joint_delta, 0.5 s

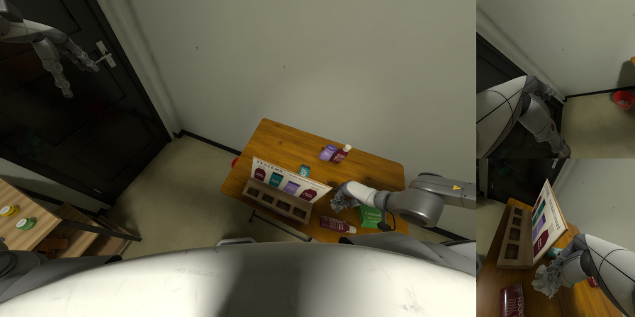R joints -28 97 -22 120 -133 6 -156, 302 -424 140, 2 1 -100, 88 47 2, 0, tips 17 43 135, 26 55 136, 6 53 136, -11 51 132. L joints 40 73 -6 127 71 -98 48, 566 384 530, 0 0 -100, -100 0 0, 104, tips 9 10 133, 25 -112 135, 6 -113 135, -11 -113 131. Torso joints 823. Base. Camera 125 -6 768, 55 -4 -84, -7 -100 0

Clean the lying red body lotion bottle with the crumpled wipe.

R355271646509341655550500t502519493i496488495m500493496 L503498495497498500499500 B500500500
